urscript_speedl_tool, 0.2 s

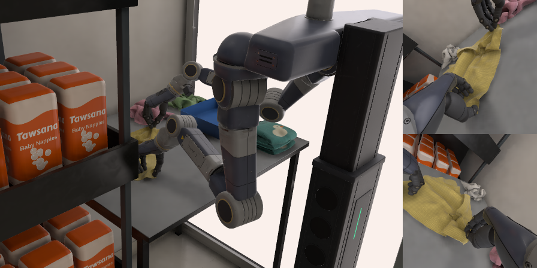R -131 687 1472, -10 99 -2, -98 -10 -18, 0, tips 15 48 121, 21 55 125, 4 51 124, -12 49 122, -27 51 109. L -122 744 1250, -5 100 4, 83 6 -56, 29, tips 15 -26 124, 21 -71 126, 4 -71 126, -12 -70 122, -28 -72 110. Base. Camera 1560, 2 44 90, 100 -6 0

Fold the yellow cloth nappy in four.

speedl(in_tool([0.000, 0.000, 0.000, 0.00, 0.00, 0.00]), a=5) # right
rq_move(255) # right
set_thumb([0.000, 0.000, 0.000]) # right
set_index([0.000, 0.000, 0.000]) # right
set_middle([0.000, 0.000, 0.000]) # right
set_ring([0.000, 0.000, 0.000]) # right
set_little([0.000, 0.000, 0.000]) # right
speedl(in_tool([-0.003, 0.004, -0.002, 0.00, 0.00, 0.00]), a=5) # left
rq_move(178) # left
set_thumb([-0.002, -0.028, -0.003]) # left
set_index([0.000, 0.007, -0.006]) # left
set_middle([0.000, 0.000, 0.000]) # left
set_ring([0.000, 0.022, 0.000]) # left
set_little([0.000, 0.027, 0.000]) # left
set_base([0.000, 0.000, 0.00])
